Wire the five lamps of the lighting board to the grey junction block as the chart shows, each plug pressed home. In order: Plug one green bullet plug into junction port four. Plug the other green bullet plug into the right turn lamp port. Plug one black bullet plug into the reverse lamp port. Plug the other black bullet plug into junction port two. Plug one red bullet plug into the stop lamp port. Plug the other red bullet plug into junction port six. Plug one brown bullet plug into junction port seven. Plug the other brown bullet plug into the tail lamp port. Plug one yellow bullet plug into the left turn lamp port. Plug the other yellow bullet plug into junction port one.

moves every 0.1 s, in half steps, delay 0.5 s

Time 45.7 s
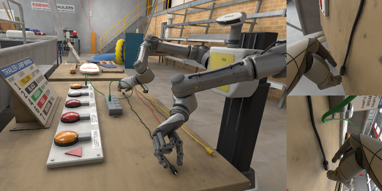C517 R470588560477558578404500472012t515531634i516571636m507547580r489544571e514509601 L525587369522559422596501528014t515471634i517428635m507453580r489456571e611510398

Rt500502500i500496500 Lt500499500i499501500
Rt501505500i501493500 L499498502t501496500i500505500
R499502502i501493500 L501500502
Rt501505500i501491499 Lt501496500i501505500
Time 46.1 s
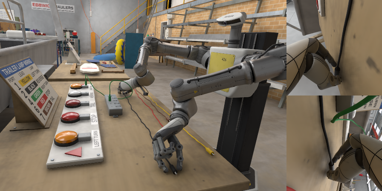C517 R470589560476558578404499472012t515531634i516571636m507547580r489544571e514510600 L525589370522559422596501528014t515471634i517428635m507453580r489456571e610511398

Rt501506500i501491499 Lt501497501i501506500
Rt501506500i501491499 Li501506500
Rt501507499i501491499 Lt501496500i501507499
R501504502t501508499i501493499 Lt501494499i501508499
Rt501510497i502489496r500500499 Lt501494500
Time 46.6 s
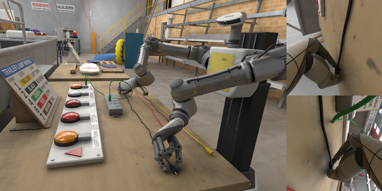C517 R470589560476558578404499472009t516533635i516568637m507547580r489544571e514510600 L525589370522559422596501528010t516468634i516431636m507453580r489456571e610511398

Rt502517494i503483493m500500497r500500497 Lt501495499
Rt502523492i504478491 Lt501489496i502511495m500500497r500500498
Rt502522492m500500496r500500497 L500502500t502482493i503518492r500500497
Rt502521492m500500497r500500497 Lt502480493i503519492m500500496r500500497
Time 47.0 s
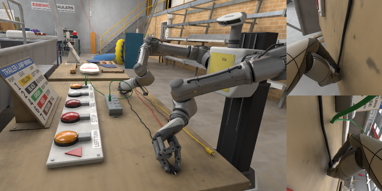C517 R470589560476558578404499472003t516535635i517563637m507547580r489544571e514510600 L525589370522559422596501528004t516465635i517436636m507453580r489456571e610511398

Rt502521493m500500497r500500497 Lt502480493m500500497r500500497
Rt502520493m500500497r500501497 Lt502480493i503517493m500500497r500500497
R501502502t502520493m500500497r500501497 L501498502t502480493m500500497r500500497
R501488502t502520493m500500497r500501497 L501486502t502480493m500500497r500499497
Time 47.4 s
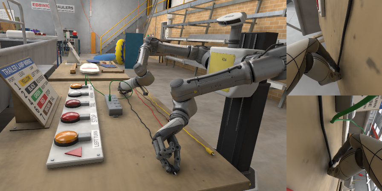C517 R470589560476558578404499472001t516537635i517562636m507547577r489544568e514510600 L525589370522559422596501528002t516464635i517438636m507453579r489456570e610511398

R501470502498500501500t502520493m500500497r500501497 L501468502t502481493m500500497r500499497
R501452502489504503500t501517494i503481493m500500497 L502444507505500504500t501486496i502512496m500500497r500499497
R499444504479508502500t501512496i502487495m500501497r500501498 L504430514513498506500t500491498i501507498m500500497r500499497
R487444502472512504500t501510497i502488496 L502426536520496510500t501490497i502509497m500500497
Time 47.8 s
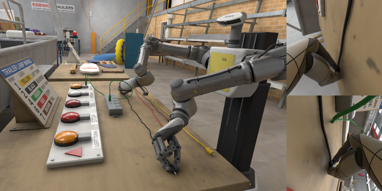C517 R470589560476558578404499472001t516538635i517562636m507547573r489545564e514510600 L525589370522559422596501528001t516463634i517439635m507453575r489456566e610511398

R480452498470514503500t501511497 L501434561526494512500t501488496i502511496m500499497r500499499
R473458494467514505500t501511497i502489496 L499446575530494513500t501490497i502510497r500499499
R471464493465514504500t501511497 L500456577531494514500t501488496i502511496
R470468495467514505500 L502462578531494514500t501486496i502513496
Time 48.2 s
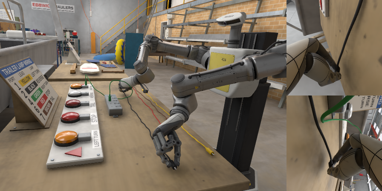C517 R470583560477562575404497473001t516537635i517561636m507548569r489546561e515505605 L525582370521562424596502528001t516463634i517438635m507452571r489455562e615506397

R470472495467514505500 L502466576531494514500t501485495i502515494
R470474495467514507500 L501470573531496514500t501483494i502517493
R472476496467514507500 L500474569531496514500t502481493i503519492
R472478496465514506500t501512497 L502478570533494514500t502481494i503518493
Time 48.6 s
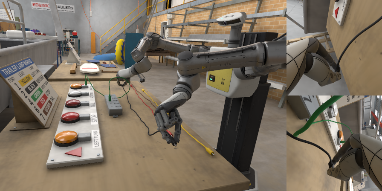C517 R465573558482578560402489485002t516536635i517561636m507549568r489546560e516502611 L525570384517577438595504532002t516463634i518438636m507451568r489454560e619501397

R472478496465514504500t501512497 L503482568533494514500t502481494
R472478496467514505500t501512497 L502486570531494514500t502482494
R472480496467512507500t501512497e500522521 L502490570531494514500t502482493
R472482496467512507500t501512497e501520519 L502494570531494515500t502482493i501519492
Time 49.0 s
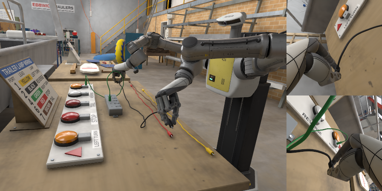C517 R459568556484590541401483499003t516536635i517561636m507549568r489546560e517502616 L525563400510590458593507536001t516463634i518439635m507451568r489453560e623499397

R472482496465514506500t502513496i502488496 L503496568531494515500t502482493e504500499
R473482494465514506500t501512497i501489497 L503500568531496514500t502484495i502516494
R472482496467514505500t502513496i502488496 L502502570533496514500t502483494i503517493
R470486495467514505500t502514495i503486495 L502504571533496514500t502482494i503518493
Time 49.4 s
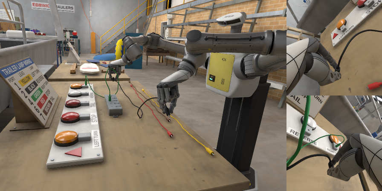C517 R453564553485596522403482513002t516536635i517561636m507549568r489546560e518503620 L525560414503597478591507541001t516462634i519438636m507451568r489453560e624498397

R468488495467514507500t501512496i502488496 L504504572531496514500t502481494
R467488492467514507500t502514496i502486495 L504506576531496515500t502481494
R465492492465514506500t502516495i502485494 L503504580531494515500t502481494
R464500489465514506500t502518494i502483493 L502506584531494514500t502483494i503517493
